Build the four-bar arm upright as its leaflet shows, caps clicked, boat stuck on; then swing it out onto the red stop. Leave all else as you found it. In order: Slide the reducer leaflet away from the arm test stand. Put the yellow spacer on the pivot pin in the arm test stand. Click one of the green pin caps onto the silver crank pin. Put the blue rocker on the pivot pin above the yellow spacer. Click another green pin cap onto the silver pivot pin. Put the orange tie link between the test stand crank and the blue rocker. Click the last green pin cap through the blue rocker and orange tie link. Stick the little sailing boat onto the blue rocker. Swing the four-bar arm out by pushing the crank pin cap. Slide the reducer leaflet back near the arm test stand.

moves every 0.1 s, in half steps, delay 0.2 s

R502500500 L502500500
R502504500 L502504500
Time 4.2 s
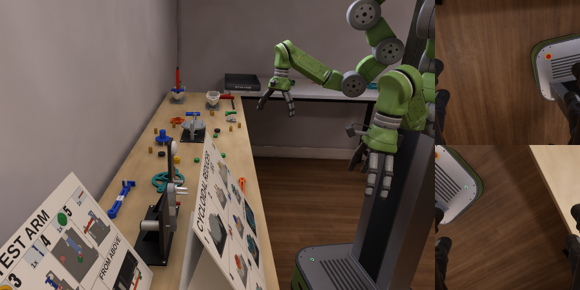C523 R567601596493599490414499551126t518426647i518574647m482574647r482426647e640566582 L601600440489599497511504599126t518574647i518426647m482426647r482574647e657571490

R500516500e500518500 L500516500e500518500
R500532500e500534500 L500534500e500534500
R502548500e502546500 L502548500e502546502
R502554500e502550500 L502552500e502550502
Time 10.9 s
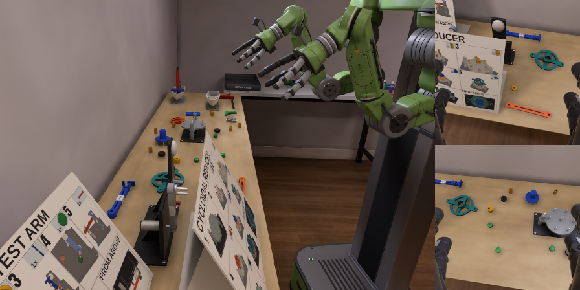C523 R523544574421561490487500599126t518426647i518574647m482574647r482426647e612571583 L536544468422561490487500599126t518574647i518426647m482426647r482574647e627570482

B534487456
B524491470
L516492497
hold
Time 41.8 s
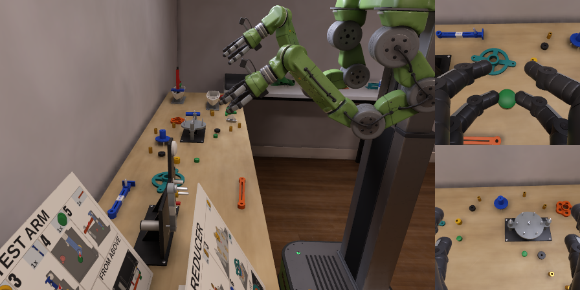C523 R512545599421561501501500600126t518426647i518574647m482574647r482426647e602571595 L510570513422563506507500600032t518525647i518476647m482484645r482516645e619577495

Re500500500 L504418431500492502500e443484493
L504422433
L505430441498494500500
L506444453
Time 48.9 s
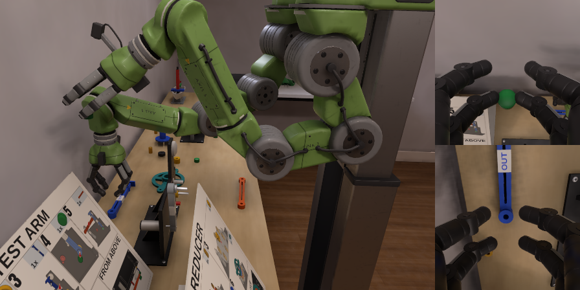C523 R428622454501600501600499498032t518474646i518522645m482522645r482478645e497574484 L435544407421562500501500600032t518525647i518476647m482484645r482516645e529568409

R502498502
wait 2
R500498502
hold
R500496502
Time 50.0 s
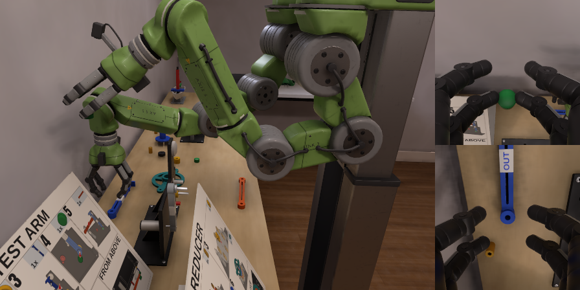C523 R427622454500600500600500498042t518471646i518529647m482528647r482472646e497575485 L435544407421562501501500600032t518525647i518476647m482484645r482516645e529568409

R501536506t500502500i500498500m500498500r500502500
R503542506t500506499i500491498m500491498r500508498
R502544504t500499501i500503501m500503501r500497501
R502544504r500498501
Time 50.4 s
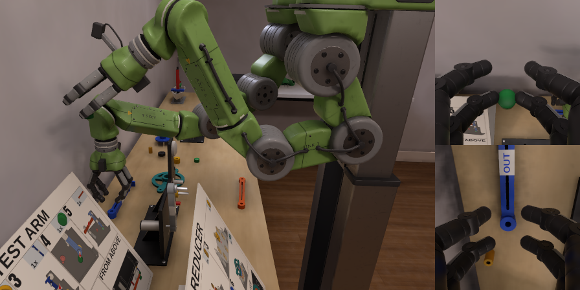C523 R427628455500600500600500498031t518476646i518523646m482523646r482477645e497577485 L435544407421562500501500600032t518525647i518476647m482484645r482516645e529568409

R500538502t500498501
R502530502i500502501m500502501
R502518502
hold
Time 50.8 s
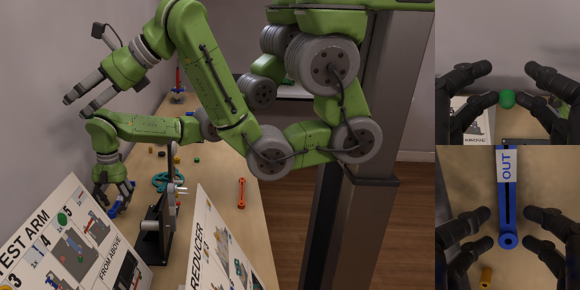C523 R427637455500600500600500498033t518475646i518524646m482524646r482476646e498579486 L435544407421562500501500600032t518525647i518476647m482484645r482516645e529568409

R502500500500500500500
R502498500
hold
Rt500505500i500494500m500494500r500505500
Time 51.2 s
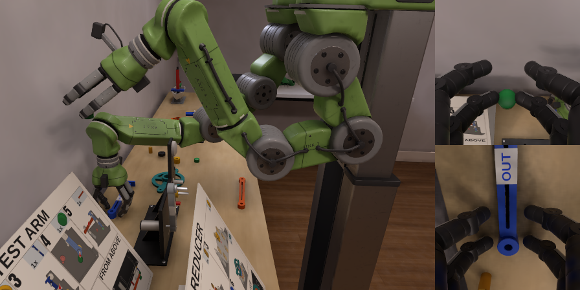C523 R427639455500600500600500498034t518475647i518525647m482525647r482476646e498580486 L435544407421562500501500600032t518525647i518476647m482484645r482516645e529568409

Rt500511500i500489500m500489500r500510500
R502498502t500508497i500487496m500487496r500512496
Rt500501500i500498500m500498500r500501500
Rt500500501i500501501
Rt500513496i500483493m500480492r500519493
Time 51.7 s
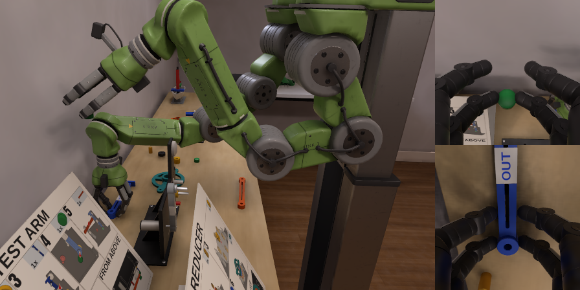C523 R427639455500600500600500498017t518484646i518516646m482518647r482482646e498580486 L435544407421562501501500600032t518525647i518476647m482484645r482516645e529568409

Rt500526487i500464480m500463479r500537480
Rt500532480i500456469m500454468r500546469
Rt500529483i500460473m500457472r500543473
Rt500527484i500461474m500459473r500541474
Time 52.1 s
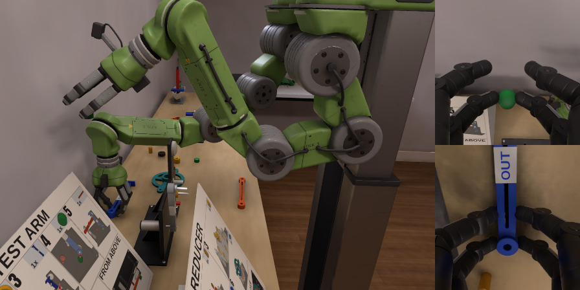C523 R427639455500600500600500498012t518486646i518514645m482516646r482483646e498580486 L435544407421562501501500600032t518525647i518476647m482484645r482516645e529568409

Rt500526485i500461475m500459474r500540475
Ri500462475
hold
Rm500459475r500540476
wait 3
R502494502
R502470502500502500500
R503444506500508502500
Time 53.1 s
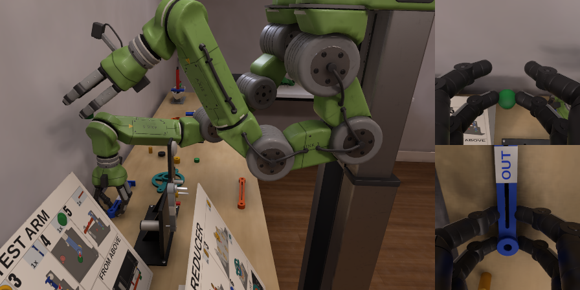C523 R427639455500600500600500498011t519486645i518514645m482516645r482483645e498580486 L435544407421562501501500600032t518525647i518476647m482484645r482516645e529568409

R506424522497532508500
R510418539491560513500
R511418551485578515500
R511422555483586516500
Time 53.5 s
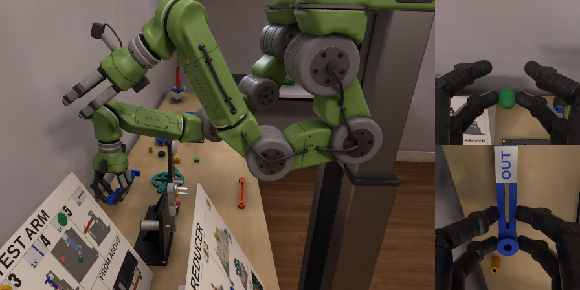C523 R427627458496600498598504482011t519486645i518514645m482516645r482483645e499580487 L435544406421562501501500600032t518525647i518476647m482484645r482516645e529568409

R513424555481588514500
R511424553479588514500
R511424553477586514500
R511424553475586514500
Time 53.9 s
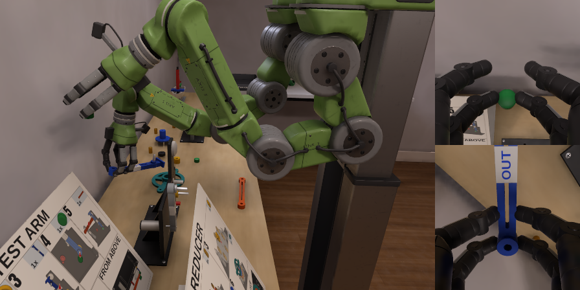C523 R429610469480598492569508428011t519487645i518514645m482516645r482483645e506584494 L435544407421562501501500600032t518525647i518476647m482484645r482516645e529568409

R511424553471584513500
R511422553467584513500
R511422555465582513500
R511424555463582515500
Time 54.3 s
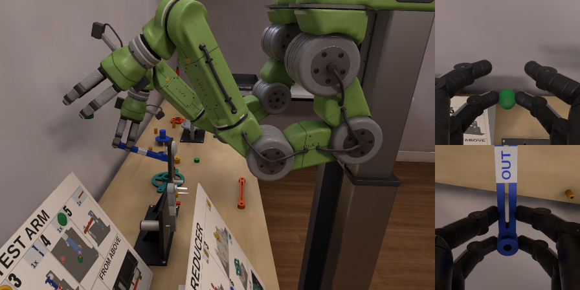C523 R431594480464593490513495401011t519486645i518514645m482516645r482483645e510586499 L435544407421562501501500600032t518525647i518476647m482484645r482516645e529568409

R513424553461580516500
R513424553457578514500
R511424553455574514500
R511424553453574516500
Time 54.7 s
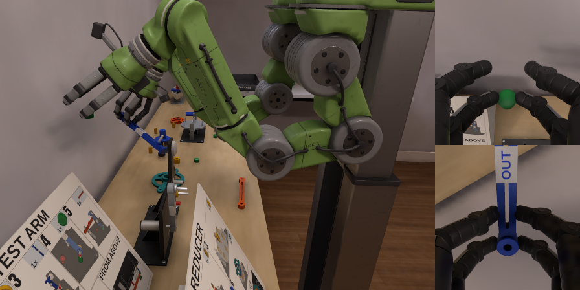C523 R433577491448585491459466415011t519486645i518514645m482516645r482483645e511586502 L435544407421562501501500600032t518525647i518476647m482484645r482516645e529568409

R513424553452572519500
R513424551450568519500
R511424551446566519500
R511426549446562521500t499525486i500462476m500460475
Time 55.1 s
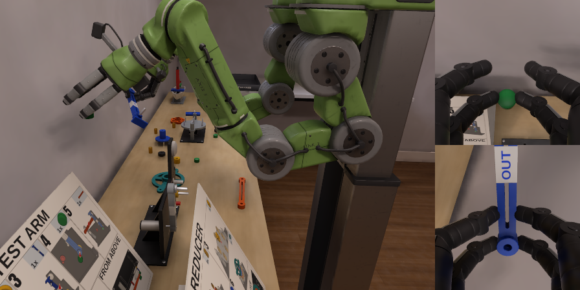C523 R435561502434575494432437463011t519486645i518514645m482516645r482483645e511583507 L435544407421562501501500600032t518525647i518476647m482484645r482516645e529568409

R510436543454552518500
R509450533463542515500
R506470520479524508500
R503488506492508503500
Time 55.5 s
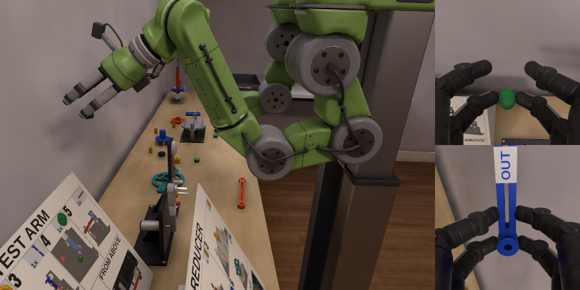C523 R436547512423564499437424518011t518486645i518513645m482516645r482483645e509580511 L435544407421562500501500600032t518525647i518476647m482484645r482516645e529568409

R502498500
hold
hold
Re542490496
R504500500
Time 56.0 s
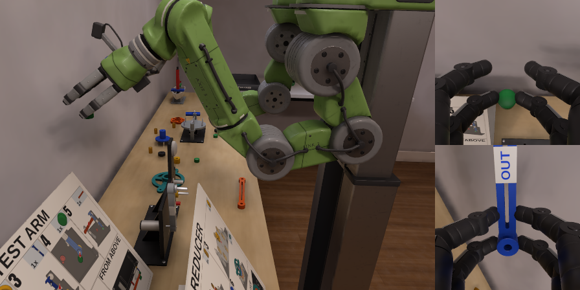C523 R436544514421562501441424527011t518486645i518513645m482516645r482483645e508579512 L435544407421562500501500600032t518525647i518476647m482484645r482516645e529568409

Re544490494
R504500498
hold
R504498500
hold
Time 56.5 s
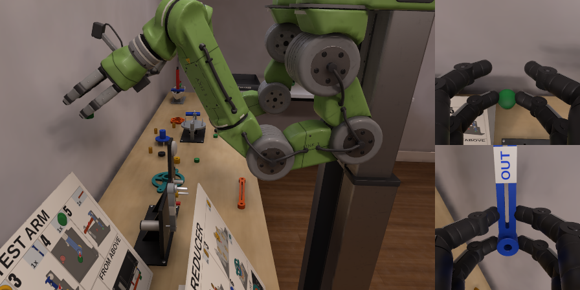C523 R436545514421562501441424527011t518486645i518513645m482516645r482483645e508579512 L435544407421562500501500600032t518525647i518476647m482484645r482516645e529568409

B497500500
B489500500
B477501500
B465501500
B455502500
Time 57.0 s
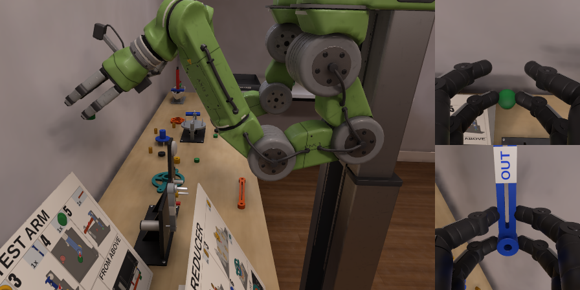C523 R438545514422562501440424526011t518486645i518513645m482516645r482483645e510579512 L436545407422562500501500600032t518525647i518476647m482484645r482516645e530568409

B446502500
L506498499 B439502500
B435502501
B434502501
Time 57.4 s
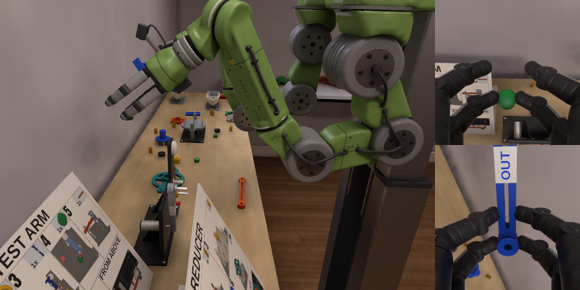C523 R460544513421562501441424526011t518486645i518513645m482516645r482483645e528579511 L458544406421562500501500600032t518525647i518476647m482484645r482516645e549568408

B435502500
B437502500
B442502500
B450502500
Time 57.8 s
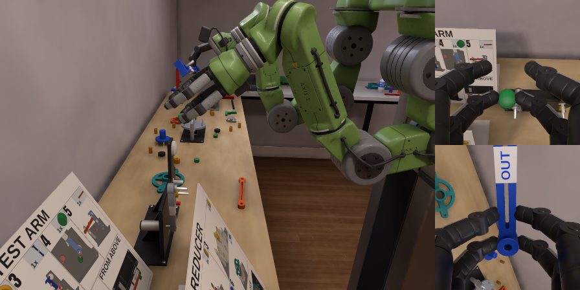C523 R487544511421562501441424526011t518486645i518513645m482516645r482483645e555579509 L486544404421562500501500600032t518525647i518476647m482484645r482516645e576568406

B460502500
B470501500
B481500500
hold
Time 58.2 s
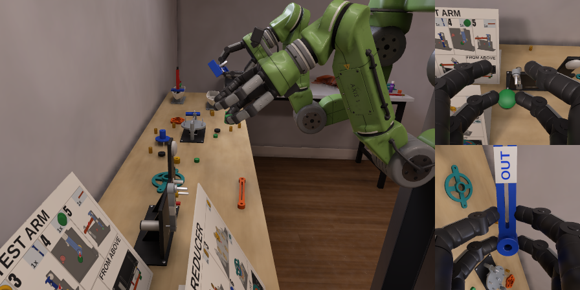C523 R508544510421561501441424526011t518486645i518513645m482516645r482483645e577579508 L507543403421561500501500600032t518525647i518476647m482484645r482516645e598568405

hold
hold
hold
hold
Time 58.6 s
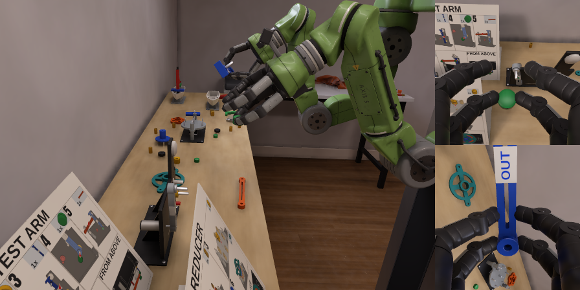C523 R510544510421562501441424526011t518486645i518513645m482516645r482483645e582579508 L509544403421562500501500600032t518525647i518476647m482484645r482516645e603568405

Rt500525486r500540475
hold
hold
hold
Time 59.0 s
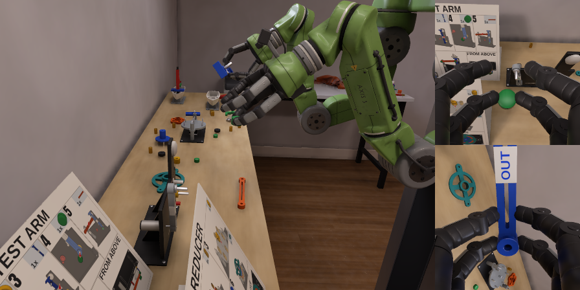C523 R511544510421562501441424526011t518486645i518513645m482516645r482483645e582579508 L509544403421562500501500600032t518525647i518476647m482484645r482516645e603568405

hold
R499510490518496494500
R500522478537490487500
R497534466552486481500
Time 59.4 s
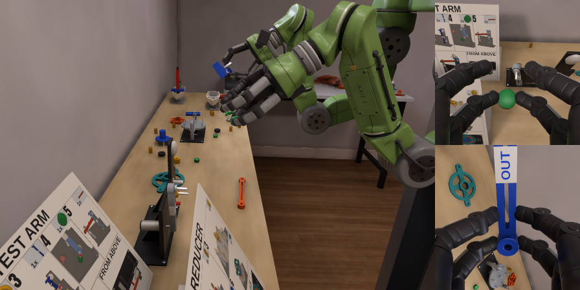C523 R510545510422562501440424525011t518486645i518514645m482516645r482483645e582579508 L508544403421562500501500600032t518525647i518476647m482484645r482516645e603568405

R494540460562482478500
R492544459568478476500
R492546459570476473500
R492546461570474471500
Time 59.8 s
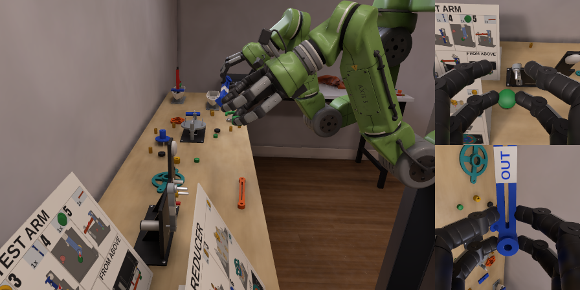C523 R509553503430569519428431488011t518486645i518513645m482516645r482483645e586578499 L509544403421562500501500600032t518525647i518476647m482484645r482516645e603568405

R492544461569472469500
R494544460569470467500
R494546460567470468500
R494546462567468466500
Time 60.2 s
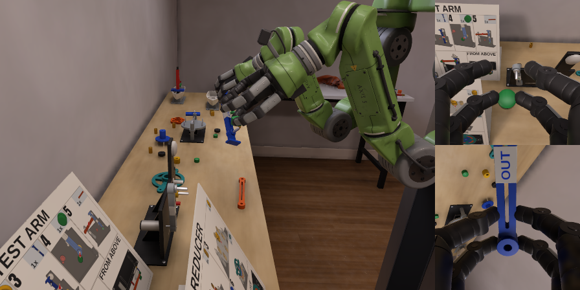C523 R507563496440568542423467445011t518486645i518514645m482516645r482483645e590578490 L509544403421562500501500600032t518525647i518476647m482484645r482516645e603568405

R494546462567466466500
R495546464567466464500
R495546464567466464500
R495544464567466464500
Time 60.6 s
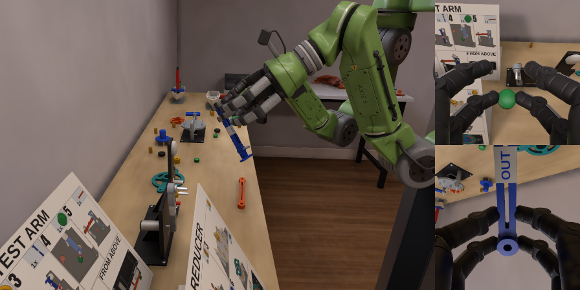C523 R505573488444557560438519424011t518486645i518514645m482516645r482483645e593580485 L509544403421562500501500600032t518525647i518476647m482484645r482516645e603568405

R495544466567466464500
R495544468567466464500
R497544468567466466500
R497544468567466466500
